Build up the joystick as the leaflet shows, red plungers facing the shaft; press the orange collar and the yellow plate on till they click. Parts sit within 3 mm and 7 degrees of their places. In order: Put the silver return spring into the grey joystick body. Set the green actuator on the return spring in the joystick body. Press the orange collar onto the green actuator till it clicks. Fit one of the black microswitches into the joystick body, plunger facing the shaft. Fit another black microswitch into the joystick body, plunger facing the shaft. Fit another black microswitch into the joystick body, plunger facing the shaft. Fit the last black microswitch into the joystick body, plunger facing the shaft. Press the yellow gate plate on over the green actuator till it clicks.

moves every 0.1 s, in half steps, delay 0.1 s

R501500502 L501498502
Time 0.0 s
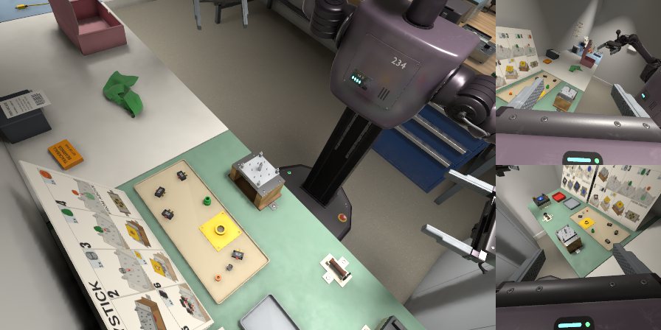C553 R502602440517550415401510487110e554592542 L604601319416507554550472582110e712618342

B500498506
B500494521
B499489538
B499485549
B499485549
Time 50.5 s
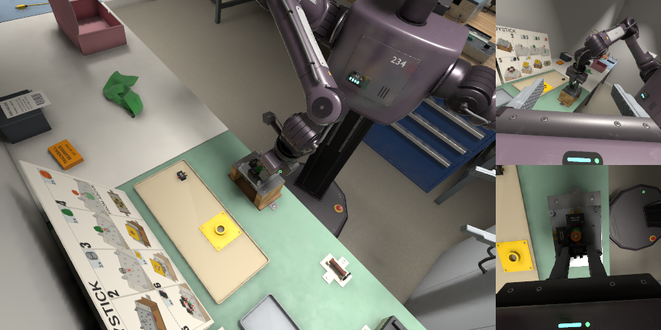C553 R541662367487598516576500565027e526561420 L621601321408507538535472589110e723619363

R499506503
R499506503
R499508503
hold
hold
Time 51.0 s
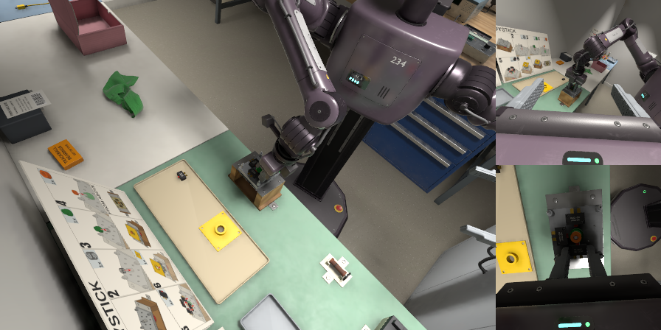C553 R541664367487598516576500565027e525562419 L621601321408507538535472589110e723619363

hold
hold
hold
R499498503
hold
hold
R499498503500500500510
R499498503500500500506
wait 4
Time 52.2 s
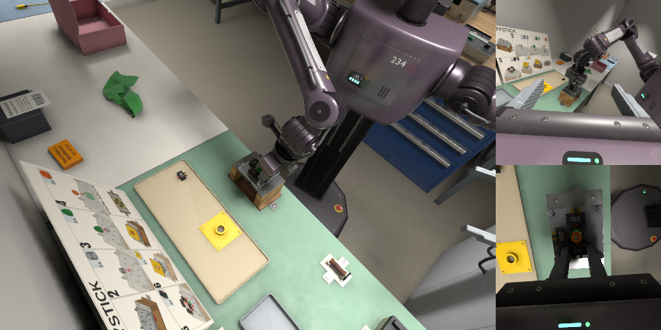C553 R541664367487598516576500565034e525562419 L621601321408507538535472589110e723619363

R499498503
R500486504
R497470506500498500500
R482454517501486502500
R461446529502470503500e502458536
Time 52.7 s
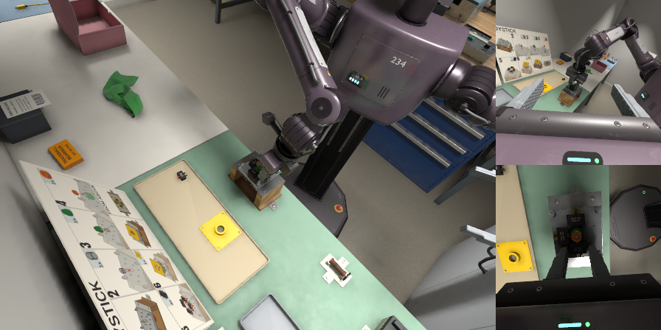C553 R540661368486598516576500565033e526561421 L621601321408507538535471589110e723619363

R439466538505454504500e496462541
R423492542506442506507e489476541
R417514536505438509500e484486537
R415524528503438510500e472504535
R415530521502438511500e449530536
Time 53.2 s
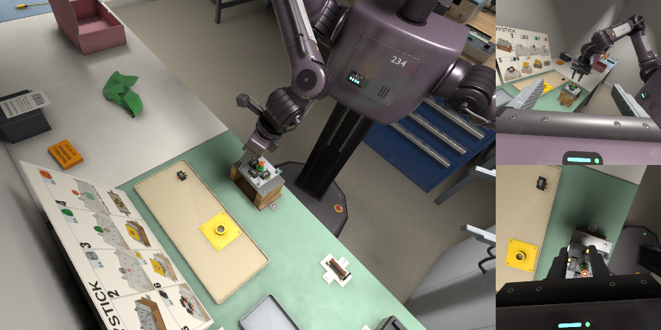C553 R523655377475596511539500592033e523552433 L621601321408507538535471589110e723619363

R415534517502438511500e442542540
R413540509500438512500e441550546
R415544501497436511500e437564555
R416546495497438511500e438574561
R420546489497440511500e446578563
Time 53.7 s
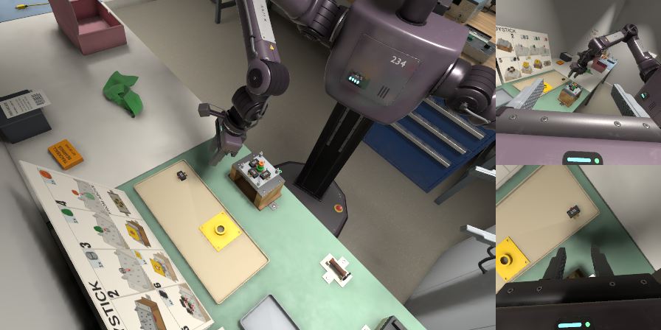C553 R500666379464593492480500598040e507564446 L621601321408507538535472589110e723619363

R429542485496448509500e460572555
R443538485495460507500e472564544
R463530489496474505500e483550526
R482522492498486501500e490536510
R494512497e495520503
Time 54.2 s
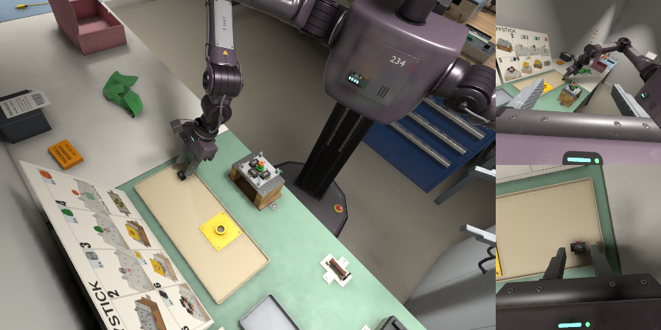C553 R482677376464590475441500581040e497582460 L621601321408507538535471589110e723619363

R500504500
R501498502498500501500
hold
hold
R501512502
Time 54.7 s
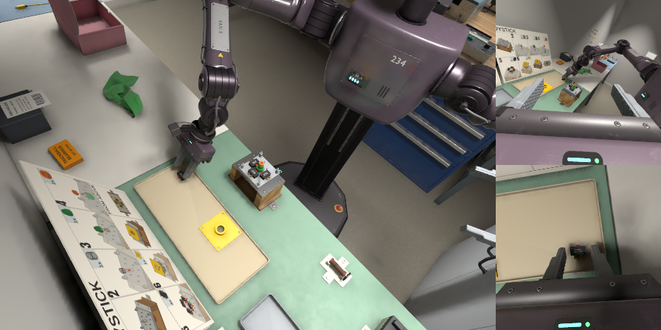C553 R481679375465590473439500580040e496585461 L621601321408507538535472589110e723619363

R503522501500498500500e497520495
R503524501e496524498
R501518502499500498481e498516497
R499508503e499510494
R499502503
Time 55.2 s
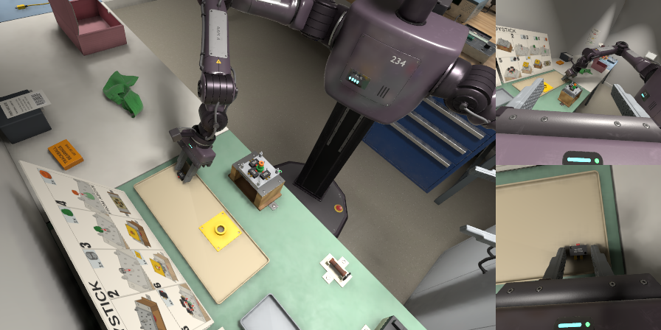C553 R481684375465590473439500579040e496588460 L621601321408507538535471589110e723619363

hold
hold
hold
R501496502
R506484499500500500493
R519466493500500500504
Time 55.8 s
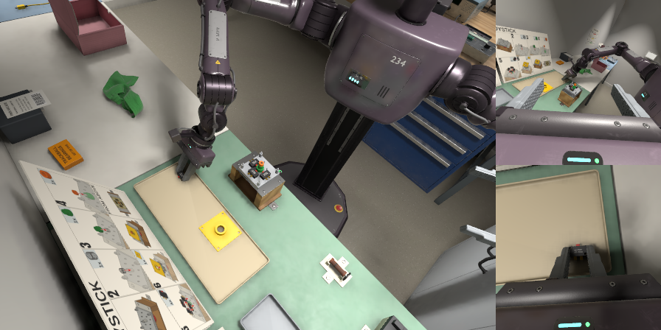C553 R481684375466590473439500579027e496589461 L621601321408507538535471589110e723619363

R544452484500498500500
R569442476
R588438477501498502500
R596436482e517462453
R599438491500498500500e521460456
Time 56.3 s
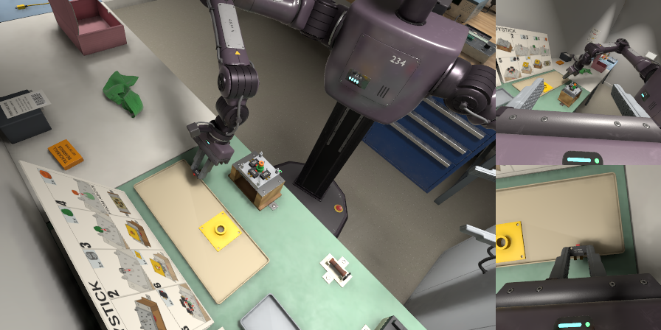C553 R496671370465590472438500578027e497583455 L621601321408507538535472589110e723619363

R601440499e526450457
R603446510501498497500e537430460
R603450519502496499500e553414460
R602460529e555420468
R594476536500498500500e556432472
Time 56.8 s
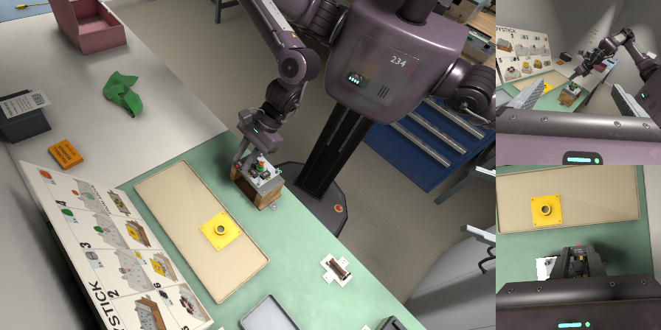C553 R524655370466590471436500577027e507566444 L621601321408507538535472589110e723619363

R569506532e540462473
R542532524e519496468
R517540513e504514470
R503534505e499516478
R501520502e499510487
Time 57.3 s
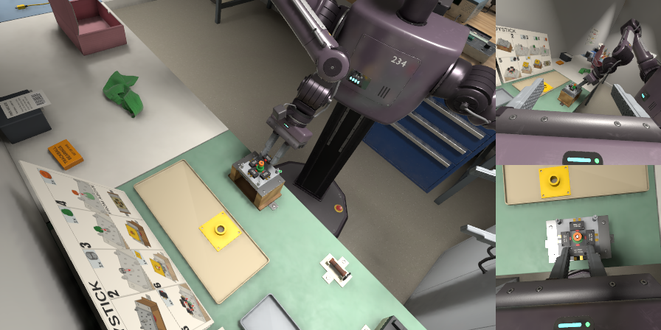C553 R541658377466590471435500576027e515558437 L622601321408507538535472589110e723619363

hold
hold
hold
hold
R498502504
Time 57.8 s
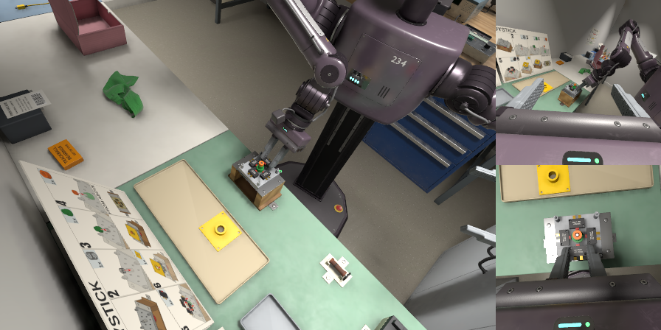C553 R541660377466590471435500576027e515559435 L622601321408507538535472589110e723619363

R498504504500498500500
R499504503
R499506503
R499508503
R499508503
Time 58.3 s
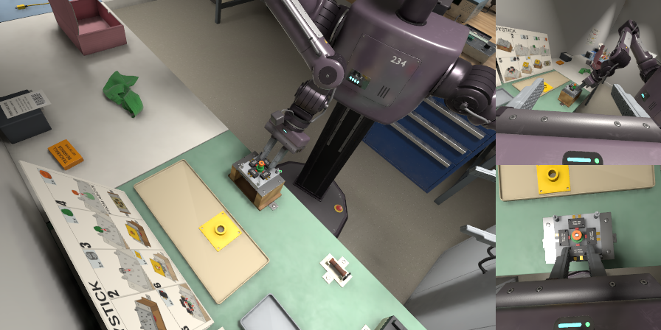C553 R541662377467590471434500575027e515560435 L621601321408507538535472589110e723619363

R499508503
R499508503
hold
R501500502
hold
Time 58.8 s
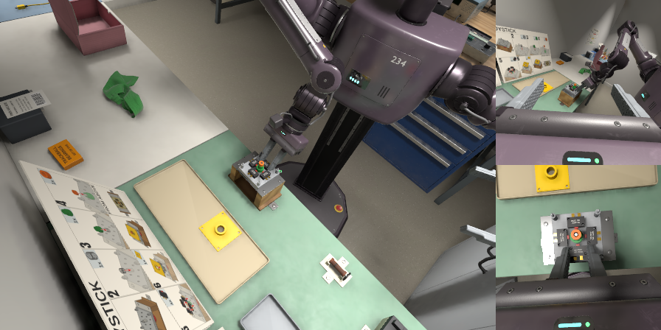C553 R541664376467590471434500575027e515561434 L621601321408507538535472589110e723619363

hold
R499498503500500500510
R499498503500500500506
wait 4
R500498504
R500486504
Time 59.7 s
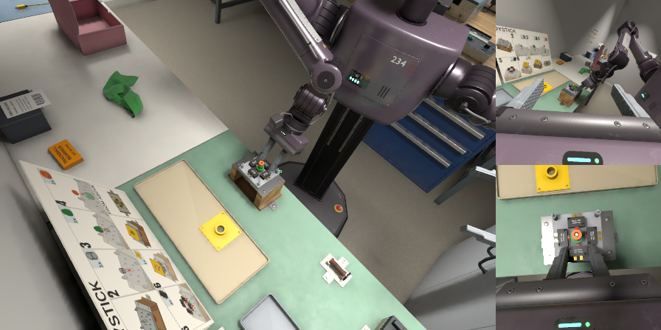C553 R541664376467590471434500575033e515561433 L621601321408507538535472589110e723619363

R497470499
R485454481500494500500
R469446458498486501509
R453474430497480499500e489504518
R439512410498474501500e487522494
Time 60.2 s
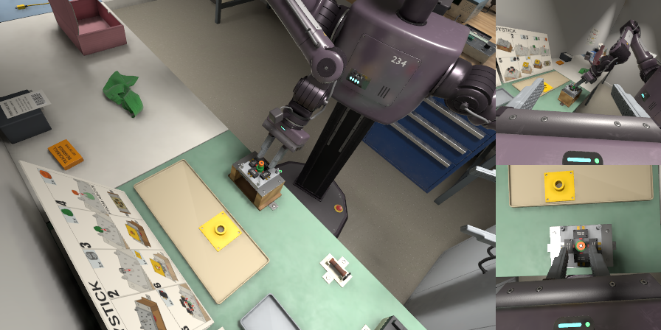C553 R538655372468589469431500572033e514558439 L622601321408507538535472589110e723619363

R434538406498472501500
R435552408498472501500e475562473
R441558414497472502500e479568468
R446562423497476502500e482574469
R453558435498480501500e491566468
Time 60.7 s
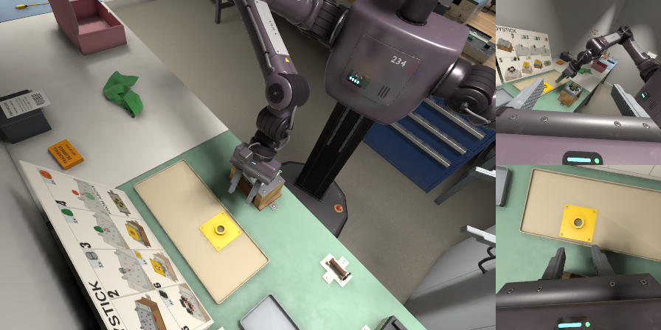C553 R521664346476589461415500552042e509570434 L621601321408507538535471589110e723619363

R464552449497484499500
R478540466497488499500
R491530484498494501500
R495516496498498501500e498524492
Re496518498
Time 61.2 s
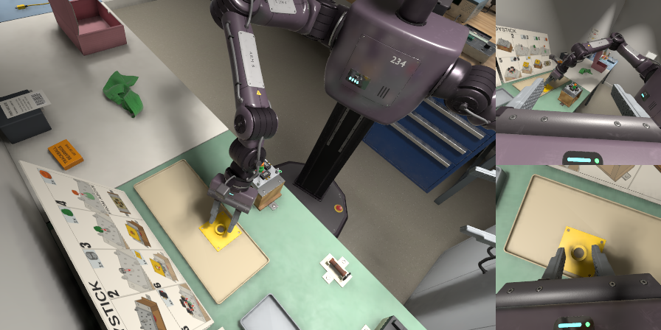C553 R512677333481589458408500540042e508581428 L621601321408507538535471589110e723619363

hold
hold
R501512502
R504524502
R502526503
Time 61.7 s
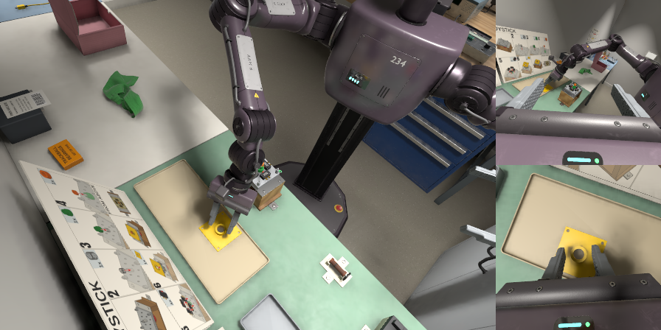C553 R512679333481588457408500540042e507584428 L621601321408507538535472589110e723619363

R499520503500500500460
R499510503500500500460
R499500503500500500460
hold
R501498502500500500464
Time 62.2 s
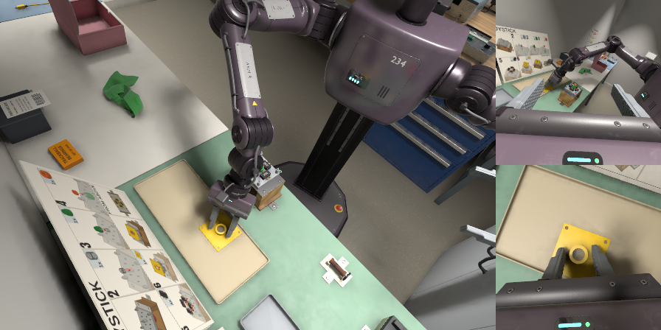C553 R512683333481589457408500540036e508586427 L621601321408507538535472589110e723619363

hold
R500496504
R500478504
R501456506
R510430522
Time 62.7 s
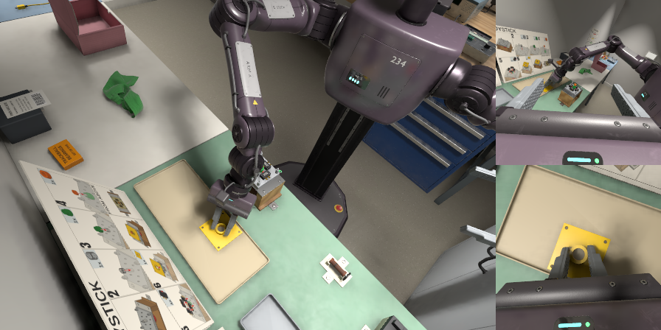C553 R512682333481589457408500540028e508586427 L621601321408507538535471589110e723619363

R520412539e493450536
R533408557e493446548
R544414572500502500500e493452552
R548428583e492460558
R551438588e494466557
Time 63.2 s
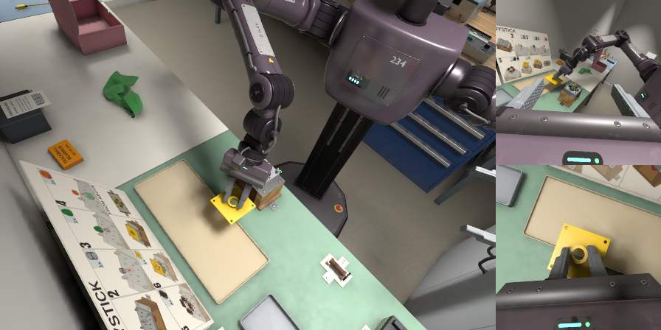C553 R519660345481588457409500540028e505573439 L622601321408507538535472589110e723619363

R556454593e495474551
R556470593502502499500e495482544
R545500578e495496528
R533526557e494506510
R516538532e495512496
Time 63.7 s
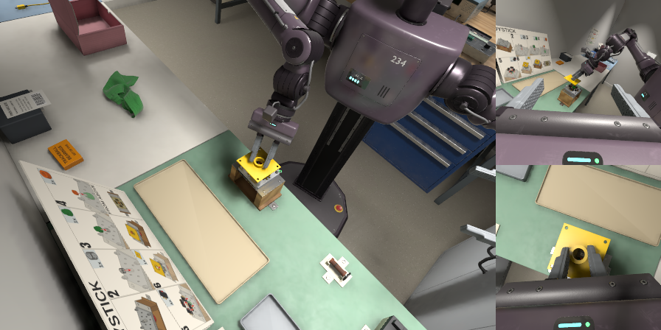C553 R534650368481588457409500541028e504567453 L622601321408507539535472589110e723619363

R504534511
R502520503
hold
hold
hold
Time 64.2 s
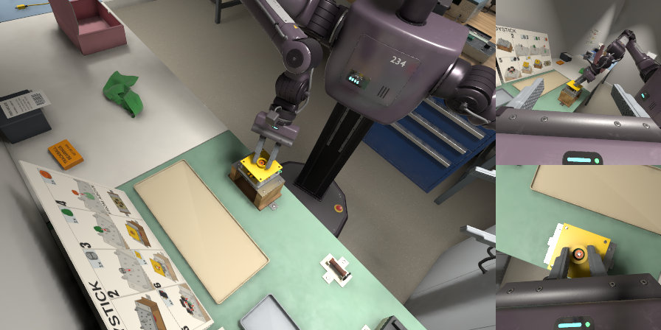C553 R536657371481589458409500541028e503569452 L621601321408507538535471589110e723619363

hold
R497500502
R497502502
R499506503
R499508503
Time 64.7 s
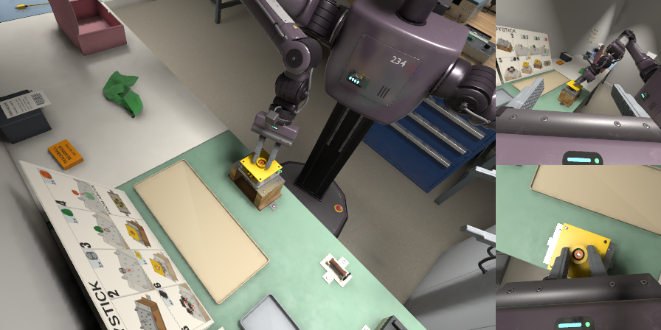C553 R536657371481589458409500541028e503569452 L621601321408507538535471589110e723619363

R499510503
R499508503
R499504503
hold
hold
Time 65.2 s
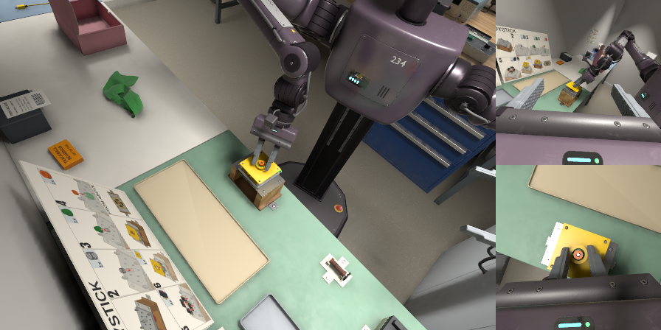C553 R536659371481589458409500541028e502570452 L621601321408507538535471589110e723619363

R500504504
R500510504
R500516504
R500520504
R501524506
R501526506
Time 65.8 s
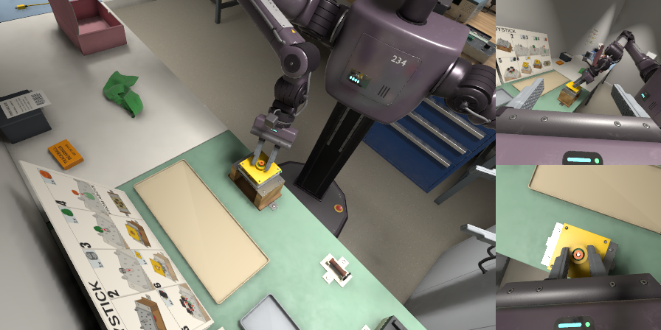C553 R536659371480588456409500542028e502571451 L622601322408507538535472589110e723619363

R501528506
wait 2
R501530506
R501532506
R500534507
hold
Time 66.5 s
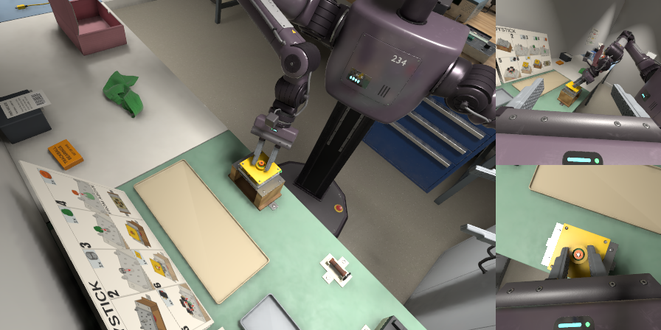C553 R536659371479587455409500542028e502571451 L622601322408507538535472589110e723618363

R501534506
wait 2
R500524504
R500514504
R500508504
R499502503
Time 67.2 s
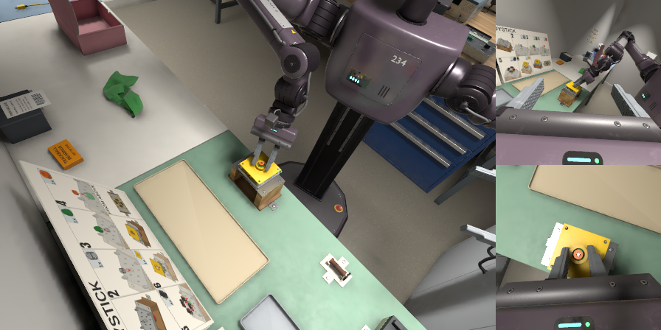C553 R536660372480588456409500542028e502571451 L622601321408507538535471589110e723618363

R499498503
R499494503
hold
hold
R500498504
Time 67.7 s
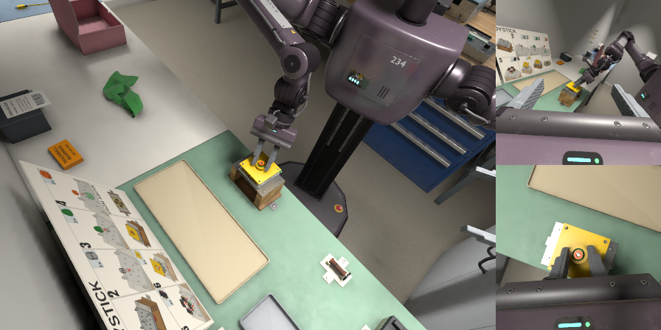C553 R536660372481589458409500542028e502571451 L622601321408507538535471589110e723619363

R500498504500500500500
hold
hold
R499498503
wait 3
R499498503500500500510
R499498503500500500506
hold
hold
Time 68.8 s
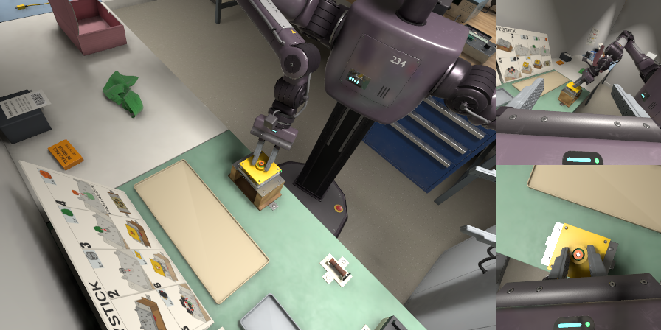C553 R536659371480589458409500542035e502571451 L621601321408507538535471589110e723619363

R500494504
R499474503
R499450498502498499500
R497428490509498495500
R491418480510500494500
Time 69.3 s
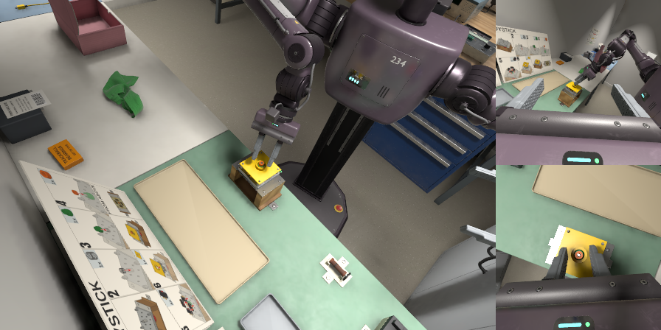C553 R535652371481589459409500541034e503569453 L621601321408507538535472589110e723619363

R488430472500502500500e515470498
R488450472489500504500
R493472483
R496490498497500502500
hold
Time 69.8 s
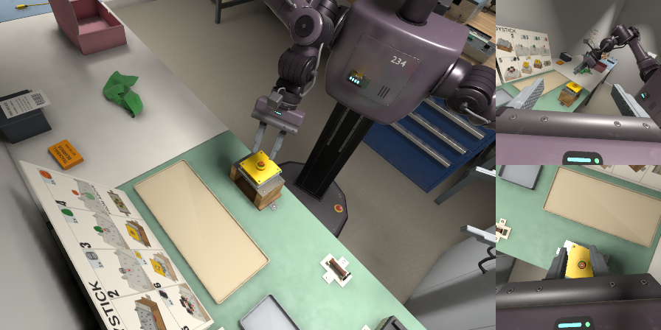C553 R533637364481589458409501541034e505563454 L622601321408507538535471589110e723619363

hold
hold
hold
hold
R499500503
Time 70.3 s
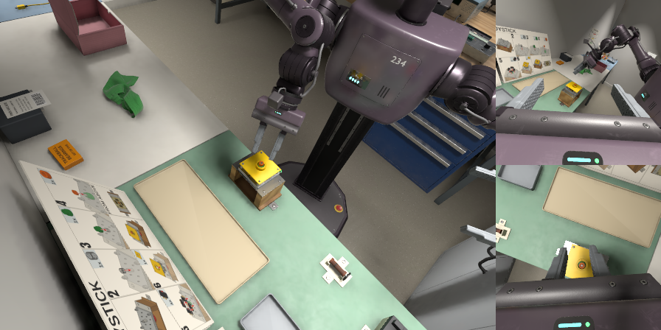C553 R533638364481589458409500541034e506563454 L622601321408507538535472589110e723619363

hold
hold
hold
